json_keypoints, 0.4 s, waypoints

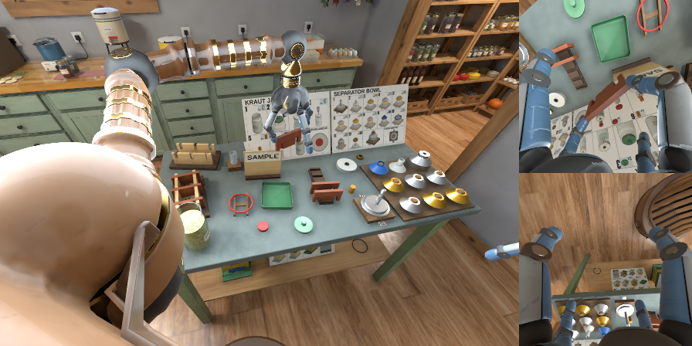R 584 -345 231, 0 0 -100, 0 100 0, 195, tips 0 -110 179, 109 0 179, 0 109 179, -109 0 179. L 698 370 248, 5 -4 -100, -92 39 -6, 105, tips 0 62 178, 120 0 176, 0 -63 178, -124 0 174. Base. Head 37 44. Camera 102 50 690, 57 44 -70, 61 -79 0
{"right": {"points": [584.2, -344.6, 350.7, 584.0, -452.2, 230.5, 584.0, -236.8, 230.8], "thumb": [0.0, -109.6, 178.9], "index": [109.4, 0.0, 179.0], "middle": [0.0, 109.4, 179.0], "ring": [-109.4, 0.0, 179.0]}, "left": {"points": [692.1, 374.7, 367.9, 640.8, 394.8, 244.1, 755.8, 345.2, 252.1], "thumb": [0.0, 62.4, 178.4], "index": [119.8, 0.0, 175.6], "middle": [-0.4, -62.6, 178.4], "ring": [-124.1, -0.3, 174.1]}, "base": [0.0, 0.0, 0.000], "head": [0.652, 0.768]}

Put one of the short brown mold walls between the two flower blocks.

{"right": {"points": [584.0, -344.2, 350.9, 583.9, -451.8, 230.9, 583.9, -236.4, 230.9]}, "left": {"points": [653.0, 468.5, 368.2, 607.3, 473.7, 244.2, 715.6, 451.1, 253.0], "thumb": [0.0, 40.1, 172.7], "index": [116.2, 0.0, 176.8], "middle": [-0.3, -31.6, 170.1], "ring": [-129.5, -0.3, 170.6]}, "base": [0.1, 0.0, 0.000]}
